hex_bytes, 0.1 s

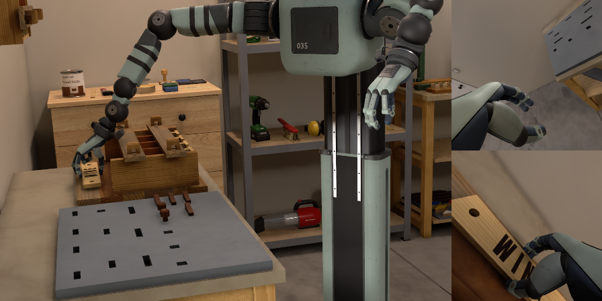R -432 504 1932, 1 100 1, -97 1 -22, 46, tips 13 10 104, 20 68 105, 5 68 105, -9 36 47. L 304 270 1337, 0 100 0, 74 0 67, 35, tips 13 -16 104, 20 -63 105, 5 -63 105, -8 -34 55. Base. Camera 540, -1 23 97, 100 5 0

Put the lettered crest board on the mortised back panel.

7FF80081A8008008009F780080080080080080080080080080080080080080080080080080092A800800800800800800800800800800800800800800800
